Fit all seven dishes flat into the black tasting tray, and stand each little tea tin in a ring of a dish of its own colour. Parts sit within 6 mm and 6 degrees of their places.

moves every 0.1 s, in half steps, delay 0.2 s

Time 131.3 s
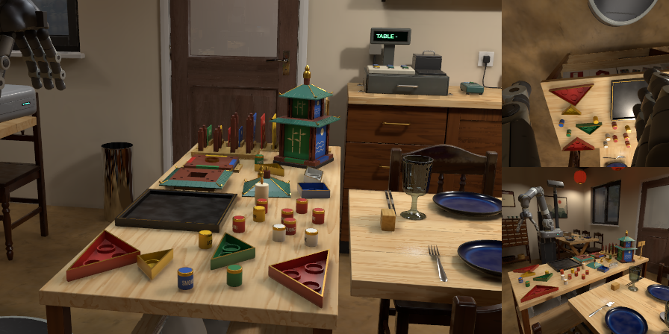C515 R384540577500600500528500596152t500408676i530590678m500590678r470590678e320438645

hold
B503500495
B510500481
B520499464
R502502496 B528499449
B533498442
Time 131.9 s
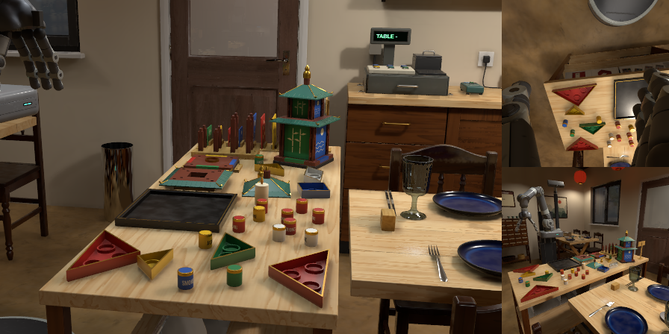C515 R382540571500600500534500594152t500408676i530590678m500590678r470590678e322438642

R499500498 B535498438
B533498442
B527499451
B520499465
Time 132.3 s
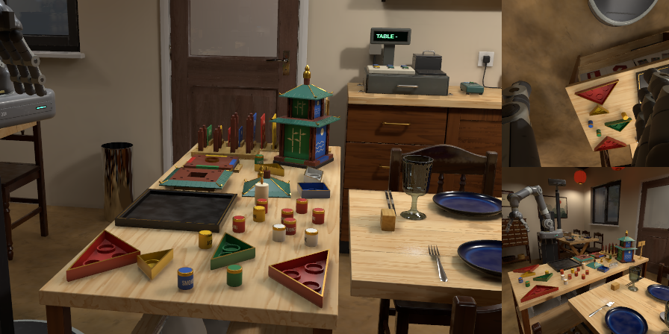C515 R375540551500600500550500586152t500408676i530590678m500590678r470590678e330438633

B510500481
B508500495
R500498504 B517500501
B533500501
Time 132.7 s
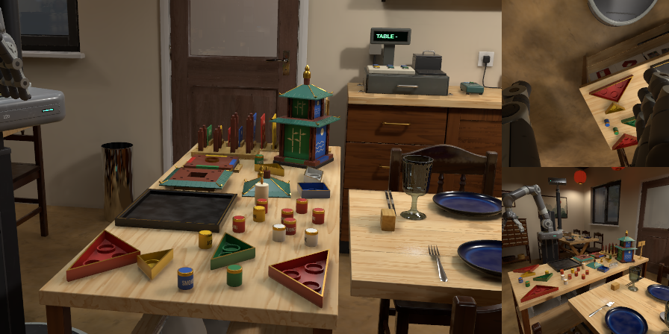C515 R372540544500600500556500583152t500408676i530590678m500590678r470590678e333438628

B545500500
B549500500
B546500500
B535500500
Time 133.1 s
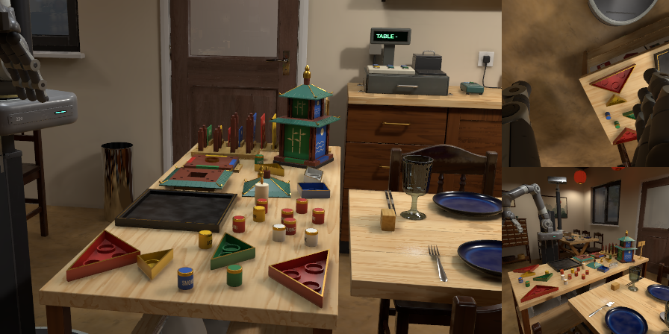C515 R388540534500600500556500583152t500408676i530590678m500590678r470590678e348438618

B520500500
hold
hold
hold
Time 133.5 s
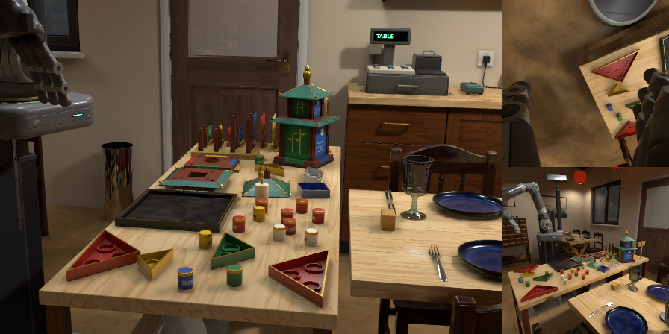C515 R396540528500600500556500583152t500408676i530590678m500590678r470590678e356438612

hold
hold
hold
R514508504500504500500t500504500i500496500m500496500r500496500
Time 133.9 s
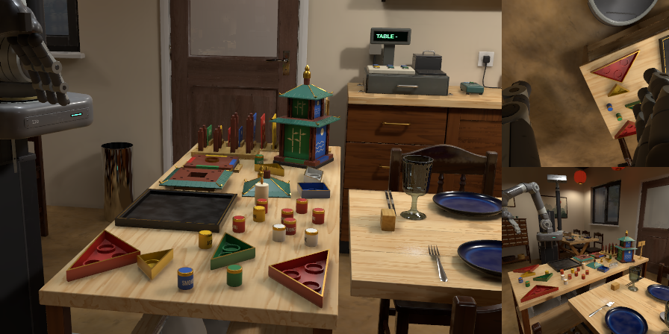C515 R396540529500600500556500583152t500408676i530590678m500590678r470590678e356438613

R531520505500510500500t500512500i500488500m500488500r500488500
R548532507500514500500
R559538510500520500500t500510499i500490499m500490499r500490499
R564542511500524500500t500508499i500490499m500490499r500490499
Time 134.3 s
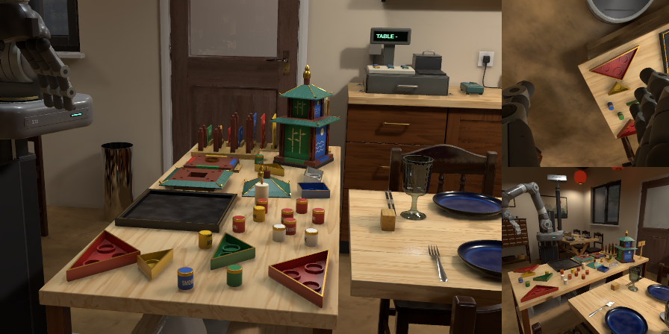C515 R402544530500600500562500579139t500417677i530580679m500580679r470580679e357439610

R564542511500526500500t500507500i500489500m500489500r500489500
R564542511499528498500t500506500i500488500m500488500r500488500
R564542511499530498500t500507500i500487500m500487500r500487500
R565542513499530498500t500507500i500488500m500488500r500488500
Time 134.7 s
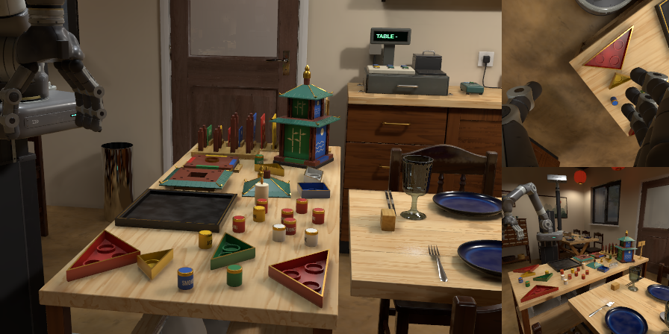C515 R417554532500600500576500564119t500425676i530567678m500567678r470567678e361442601

R567544512499532498500t500508499i500488500m500488500r500488500
R566544510500534500500t500509499i500488500m500488500r500488500
R566542510500534500500t500510499i500488500m500488500r500488500
R564544511499534498500t500510500i500488500m500488500r500488500
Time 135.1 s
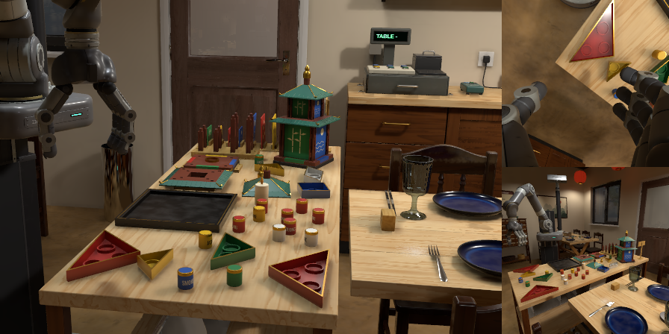C515 R431564534499600500590500543096t500434676i530553678m500553678r470553678e369447593

R562546511499534498500t500511500i500488500m500488500r500488500
R559550510499532498500t500511500i500488500m500488500r500488500
R556552509499532498500t500511500i500488500m500488500r500488500
R553556511499532498500t500512500i500488500m500488500r500488500
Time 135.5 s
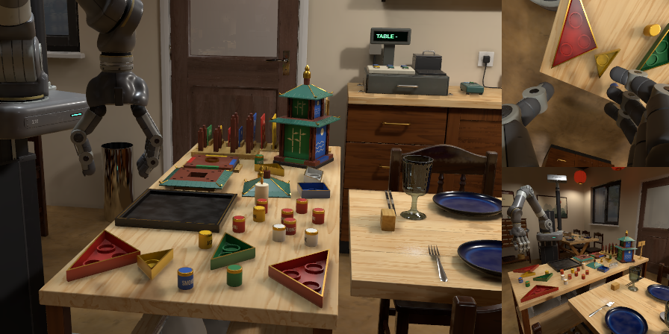C515 R446575536500600501598500518070t500445676i530539678m500539678r470539678e379453587

R549560509497530499500t500512500i500488500m500488500r500488500
R543566507499528498500t500512500i500488500m500488500r500488500
R536568507499528498500t500512500i500495500m500495500r500495500e539540475
R525572504500526500500t500512500i500495500m500495500r500495500
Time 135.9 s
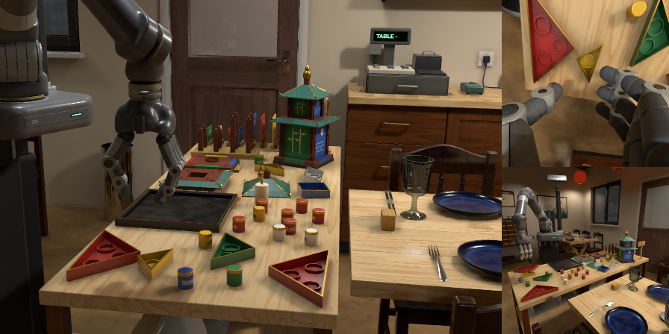C515 R457588538500600500600500494043t500458676i530525678m500525678r470525678e390461582

R519572505499520498500t500512500
R513566502499516498500t500512500
R504558502499510498500t500502500i500498500m500498500r500498500
R500548500499504498500t500510497i500493498m500493498r500493498
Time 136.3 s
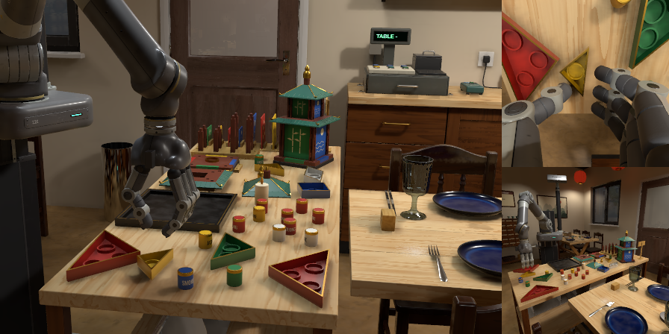C515 R461604539500600500597501477026t500471676i530520678m500520678r470520678e398470577

R498536501t500505500i500499500m500499500r500499500
R500518500t500509498i500496499m500496499r500496499
Rt500500501i500503501m500503501r500503501
Rt500500501
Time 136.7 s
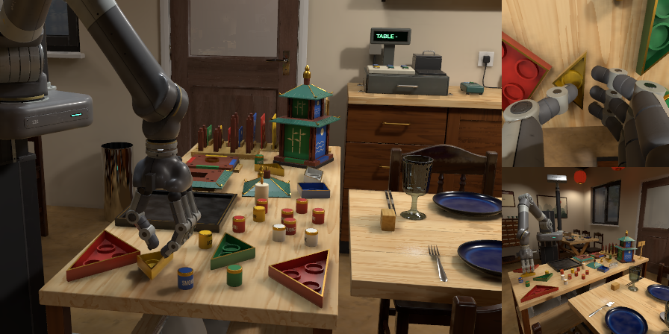C515 R461612539500600500597500476015t500478675i530517677m500517677r470517677e400474575

hold
R499500498t500502501i500496500m500496500r500496500
R496508498500502500500t500504500
R495516496t500505500i500495500m500495500r500495500
R498522497t500505500i500495500m500495500r500495500
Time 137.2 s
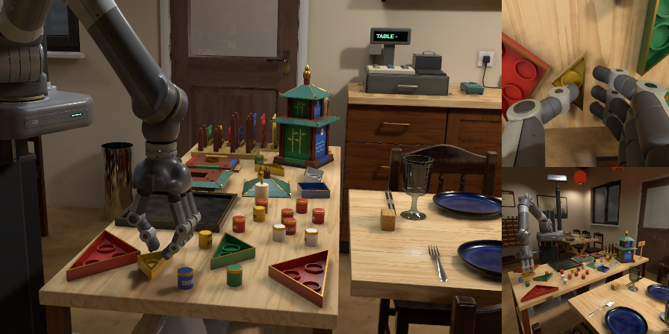C515 R461613539500600500597500475013t500480676i530516678m500516678r470516678e400474574

R499526498t500505500i500495500m500495500r500495500
R500522500t500505500i500495500m500495500r500495500
R500514500t500505500i500495500m500495500r500495500
R500506500t500505500i500496500m500496500r500496500
